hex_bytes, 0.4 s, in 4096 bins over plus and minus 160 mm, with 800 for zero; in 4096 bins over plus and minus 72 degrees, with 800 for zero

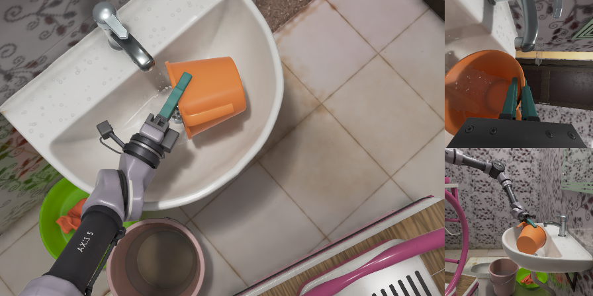R -67 789 240, 44 17 88, 15 -98 11, 7. Camera 1547, 0 99 14, 100 0 0

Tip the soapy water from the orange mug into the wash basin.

6CC7E171B85B6B4B25FEF
